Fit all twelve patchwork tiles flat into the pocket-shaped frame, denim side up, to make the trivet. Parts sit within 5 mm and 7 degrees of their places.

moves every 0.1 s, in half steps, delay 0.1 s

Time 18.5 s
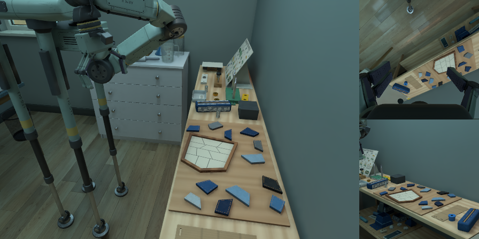C532 R447573422517598494567493574120e496541487

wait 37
B502496500
B506489500
B511481500
B515474499
B518469499
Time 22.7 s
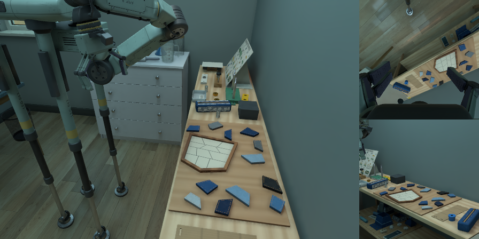C532 R448573417518598494567493574120e497541482

B521465500
B522462500
B522462499
B521463499
B520466500
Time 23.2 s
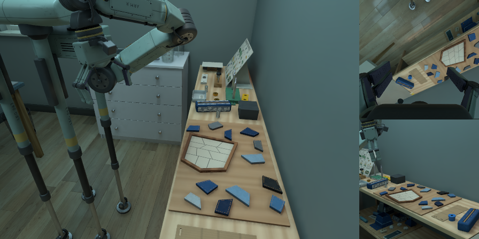C532 R455573396517598494567493574120e505541461

B517471500
B513477500
B510483500
B505491500
hold
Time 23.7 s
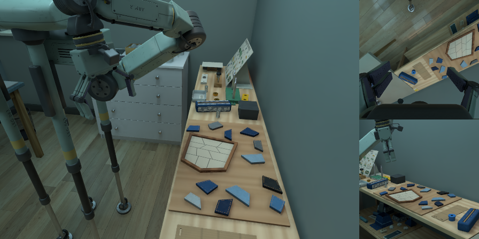C532 R461573379517598494567492574120e510541445

hold
hold
hold
hold
hold
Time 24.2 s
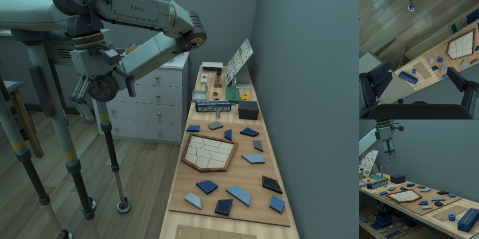C532 R461573379517598494567493574120e510541444

R508504498496496500460
R522510495489490501460
R545520492481478503460
R569532489474466502460
R587544486467458501460e525552575
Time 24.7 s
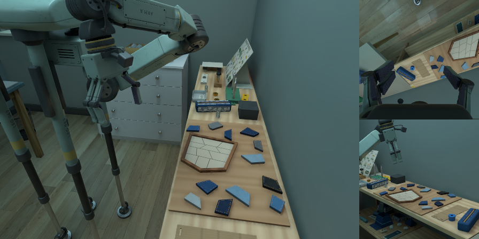C532 R468577377517597486557502582105e512544450

R595552484464452501460e523560578
R597556483465448502461e516556578
R595558484465448502500e509554570
R592560486468448503500e507552557
R587562486474448507500
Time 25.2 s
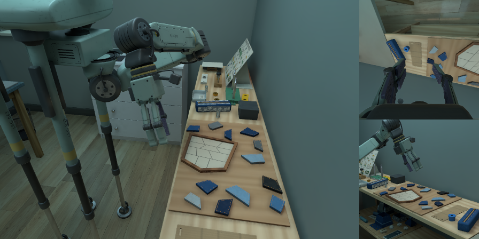C532 R494591373527590466515531594060e518559470

R586566487481448510500
R582570489487448514500
R578574489492446520500
R573576489500446525500
R569578489507446530500
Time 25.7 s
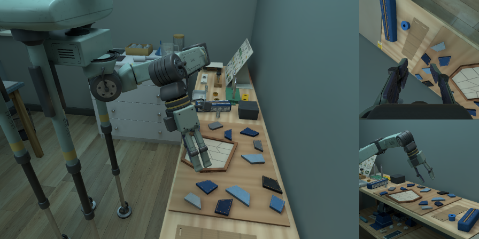C532 R517610369531590469463541584053e519570475

R563580492511446535500
R559582492514446536500e515542447
R555584494518446534500
R545576495518450531500
R536564495516458526500
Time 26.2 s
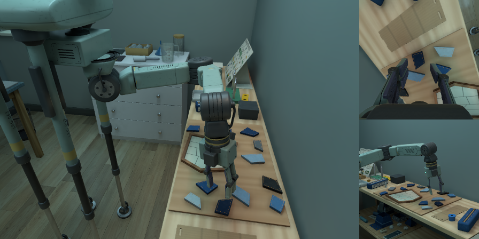C532 R533633367510599493418512556053e523580463

R523544497510472515500
R512526498504484507500
R504508500
hold
hold
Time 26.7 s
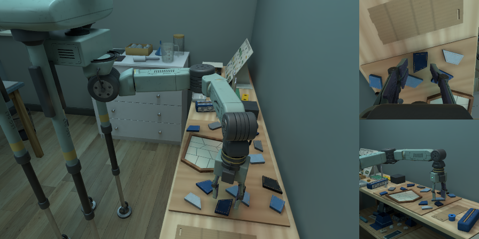C532 R538641367499600500408500540053e524585456

R498508501
R496516502
R496524502
R498528501
R498526501
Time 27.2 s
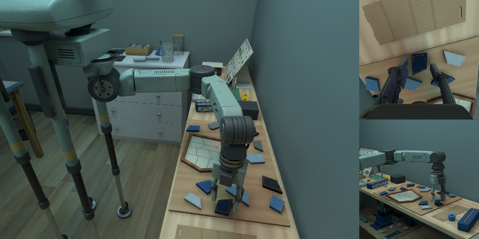C532 R537645367500600500408500540053e524586457

R500520500
R500510500
R499504498500500500482
hold
hold
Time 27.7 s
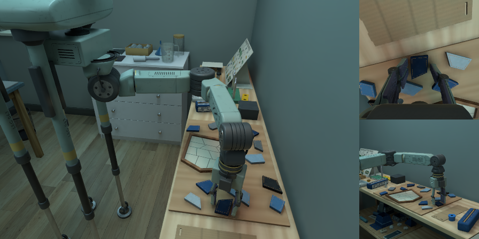C532 R537649367500600500408500540053e524588457

hold
hold
hold
hold
hold
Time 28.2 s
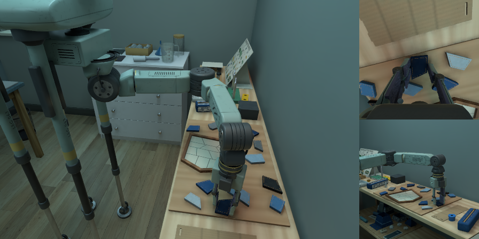C532 R537649367500600500408500540040e524588457

hold
R500494500500500500494
R499484503
R498472510500504500500
R496466522500510500500
R493466547500524500500
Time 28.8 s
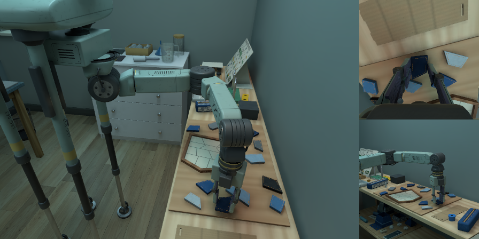C532 R537645368500600500409500541039e524587458

R488472572500536500500
R484484594501546502500
R482492609503554501500e477508602
R482496613503558501500
R481498614501560502500
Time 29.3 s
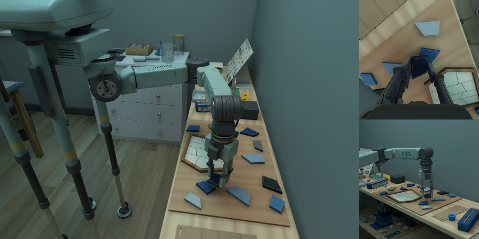C532 R533639389501600500429501571039e521585478

R481500614501558502500
R481502614503558501500
R481504614503558501500
R480506617501560502500e426520600
R482506616501558502500e418526593
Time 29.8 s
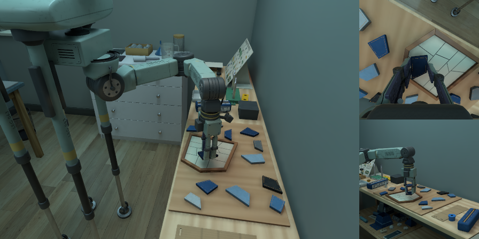C532 R528639420501600500477500597039e506587507

R481508611500556500500
R483508601502550499500
R485510584503542501500
R491512557503530501500
R496512531501518502500
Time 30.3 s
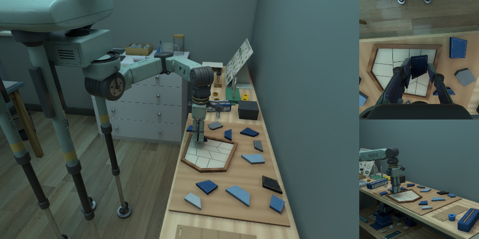C532 R523641448500600500526500597039e483593529

R499508512
hold
R500500500
hold
hold
hold
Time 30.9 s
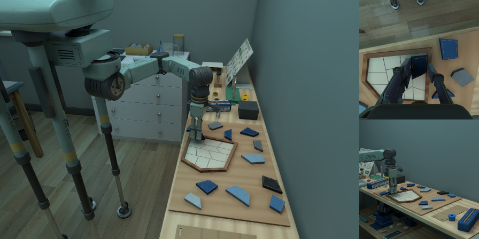C532 R522643452500600500533500594039e479594531

R500504500
R500510500500502500500
R500514500
R500516500
R500514500
R500510500
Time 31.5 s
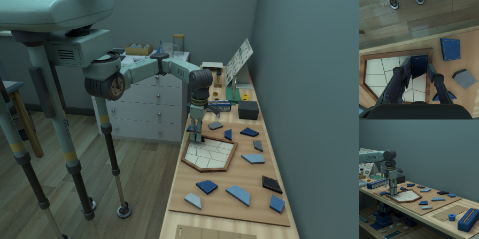C532 R522646452500600500534500594039e479595531

R500506500
hold
hold
hold
R500500500500500500510
R501500502500500500506
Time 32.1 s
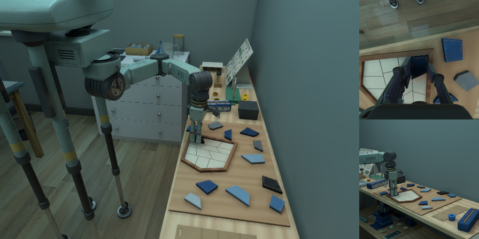C532 R522647452500600500534500594039e479596531

hold
R500500500
R500498500
R500492500
R502486495
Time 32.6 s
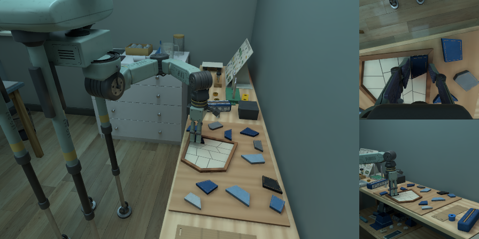C532 R522647452500600500534500594045e479596531

R504480487500502500500
R514478466500506500508
R525478440500512500500
R533484417500516500500
R541490397500518500500
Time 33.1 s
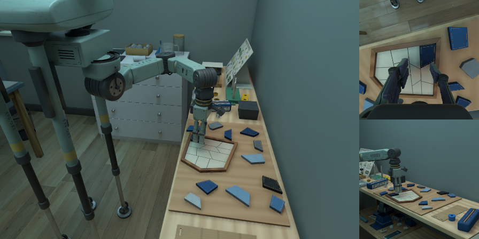C532 R526641443500600500540500592053e487592526

R546496386499520498500e594496403
R546500386499520498500
R546502386499520498500
R546504386499520498500
R546506386499522498500
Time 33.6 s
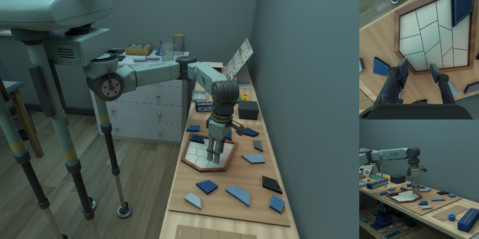C532 R539640411500600500557500583053e511589500

R547508387499522498500
R545508395499520498500
R540510404499516498500
R529514431499512498500
R518516457499508498500
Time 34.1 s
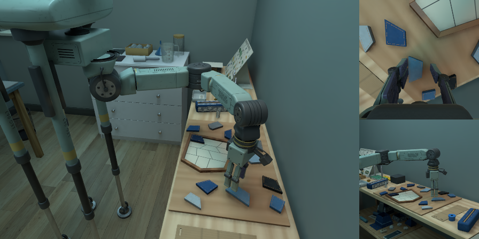C532 R550643383499600501570500571053e523588471

R510514481
R506506495497502499500
hold
R499500503499500498500
hold
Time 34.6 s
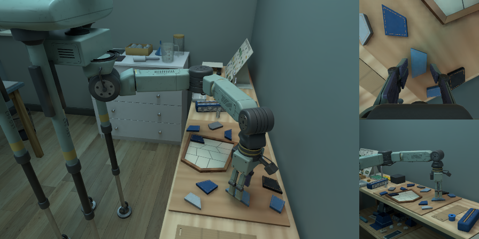C532 R552645379500600500572500569053e524589465

R500500500
R500504500
R500510500
R500514500
R500516500
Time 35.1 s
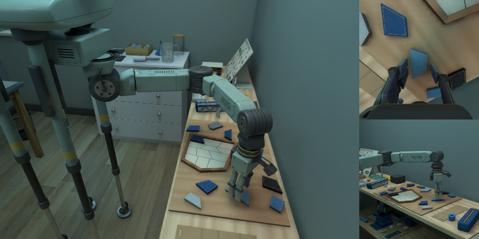C532 R552646379500600500572500569053e524590465

R500514500e500512500
R500508500e499512503
R500502500500500500482
hold
hold
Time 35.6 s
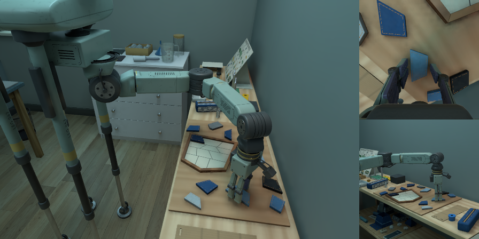C532 R552648379500600500572500569051e524592465

hold
hold
R500500500500500500492
R500498500
R500490500
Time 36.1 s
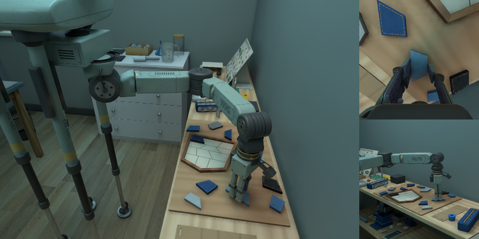C532 R552648379500600500572500569039e524592465

R499480503500504500504
R498468510500510500500
R497464524500526500500
R492468540500546500500
R487480557501566502500
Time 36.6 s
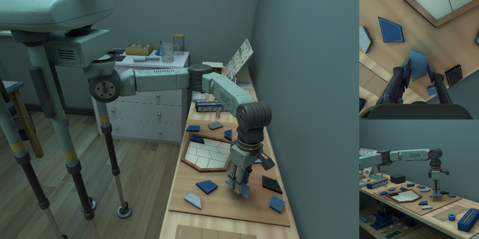C532 R552642382501600500579500562039e523589468

R484488569501578502500
R483494579501588502500
R483496579500590500500
R483498579500592500500
R484500581503592501500e469510570
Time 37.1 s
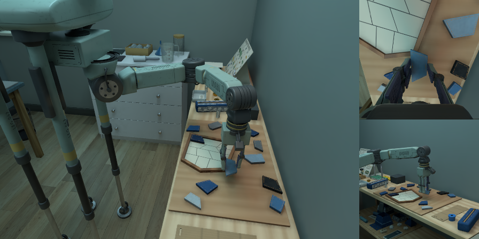C532 R547639403501600499599499484039e518588486

R484500581503590501500e465512568
R483502579501590502500e462512565
R483504579501590502500
R483504579503592501500
R483506579502592499500
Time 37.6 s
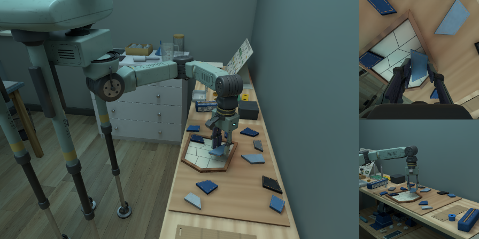C532 R542639425500600500552500414039e507591505

R483506576500588500500
R484508574501584502500
R487508566501576502500
R491510548503556501500
R494510528502534499500
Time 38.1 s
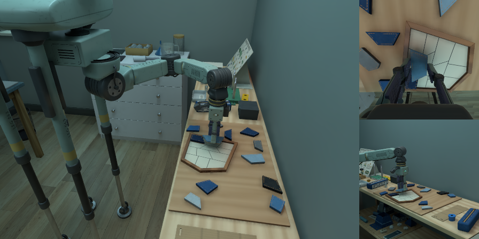C532 R538641444500600500478500402039e493593521

R496508513500518500500
hold
hold
hold
R500504500e503506496
R500510500501500502500e503514496
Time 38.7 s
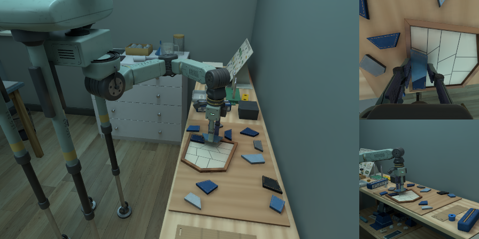C532 R537643447500600500467500406039e490594524

R500514500e503508496
R500516500e498508501
R500514500e498508501
R500510500
R500506500
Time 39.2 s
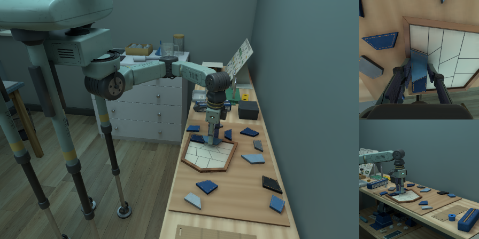C532 R537646447499600500467500406039e490596523

hold
hold
R500500500500500500510
R500500500500500500506
hold
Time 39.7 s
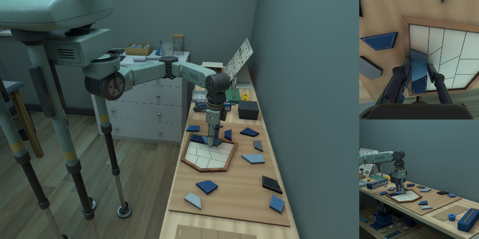C532 R537647447499600500467500406043e490597523

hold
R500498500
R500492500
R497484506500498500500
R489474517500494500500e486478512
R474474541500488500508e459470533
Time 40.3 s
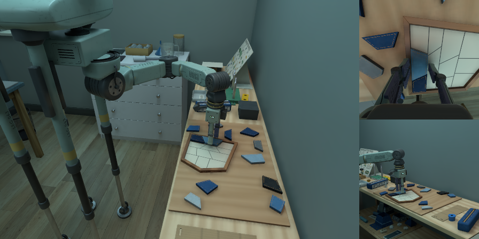C532 R537645448499600500467500406045e490596524

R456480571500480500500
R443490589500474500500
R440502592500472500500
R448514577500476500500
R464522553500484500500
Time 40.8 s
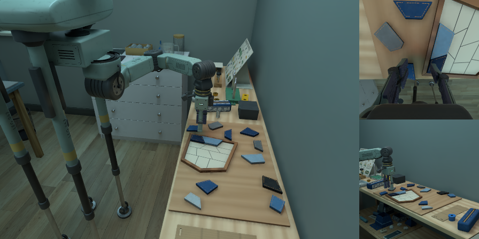C532 R525641466500600500486500401053e469592536

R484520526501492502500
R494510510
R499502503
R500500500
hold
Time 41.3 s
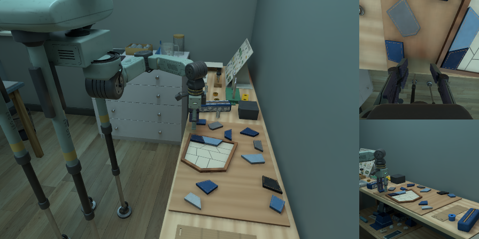C532 R520645474500600500494500400053e459594540

R500498500
R500492500
R505490506
R511494517
R520498535500502500500
R532498553
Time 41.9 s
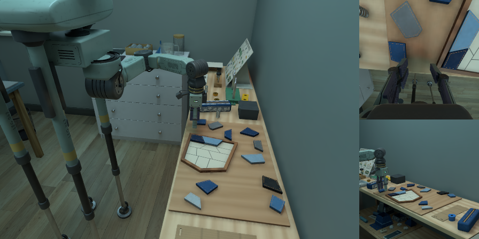C532 R521643475500600500494500400053e458594540

R534504557500502500500
R526510541
R515510524
R505506509
R501502502
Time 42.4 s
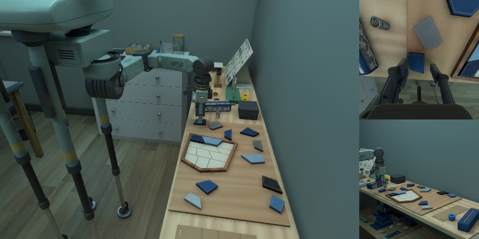C532 R528645487500600500492500400053e456594540

hold
hold
R502504504
R503508505
R503512505
R501512502
